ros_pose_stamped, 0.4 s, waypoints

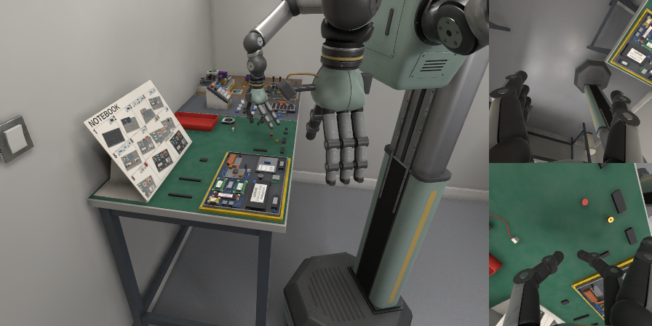R 368 -388 91, 0 0 -100, -65 76 0, 21, tips 0 -20 145, 23 102 129, 0 18 146, -23 101 130. L 396 360 360, 0 0 -100, 1 -100 0, 126, tips 0 76 145, 23 -74 147, 0 -74 147, -23 -74 147. Base. Camera 615 798 620, -14 -84 -52, -99 17 0
right_pose: {position: {x: 0.3677, y: -0.3879, z: 0.0911}, orientation: {x: -0.347, y: 0.938, z: 0.000, w: 0.001}}
right_gripper: {position: 0.0206}
right_thumb: {thumb_x: 0.0000, thumb_y: -0.0200, thumb_z: 0.1450}
right_index: {index_x: 0.0230, index_y: 0.1024, index_z: 0.1294}
right_middle: {middle_x: 0.0000, middle_y: 0.0183, middle_z: 0.1465}
right_ring: {ring_x: -0.0230, ring_y: 0.1014, ring_z: 0.1303}
left_pose: {position: {x: 0.3964, y: 0.3603, z: 0.3596}, orientation: {x: -1.000, y: -0.004, z: 0.000, w: 0.002}}
left_gripper: {position: 0.1261}
left_thumb: {thumb_x: 0.0000, thumb_y: 0.0757, thumb_z: 0.1449}
left_index: {index_x: 0.0230, index_y: -0.0740, index_z: 0.1466}
left_middle: {middle_x: 0.0000, middle_y: -0.0740, middle_z: 0.1466}
left_ring: {ring_x: -0.0230, ring_y: -0.0740, ring_z: 0.1466}
base: {forward: 0.0000, left: 0.0000, turn_left: 0.000}

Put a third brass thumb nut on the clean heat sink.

right_pose: {position: {x: 0.2952, y: -0.5160, z: 0.0907}, orientation: {x: -0.426, y: 0.905, z: 0.003, w: 0.002}}
right_gripper: {position: 0.0209}
right_thumb: {thumb_x: 0.0000, thumb_y: -0.0201, thumb_z: 0.1450}
right_index: {index_x: 0.0230, index_y: 0.1024, index_z: 0.1295}
right_middle: {middle_x: 0.0000, middle_y: 0.0185, middle_z: 0.1464}
right_ring: {ring_x: -0.0230, ring_y: 0.1025, ring_z: 0.1296}
left_pose: {position: {x: 0.3964, y: 0.3604, z: 0.3595}, orientation: {x: -1.000, y: -0.004, z: 0.000, w: 0.002}}
base: {forward: 0.0001, left: 0.0001, turn_left: 0.000}
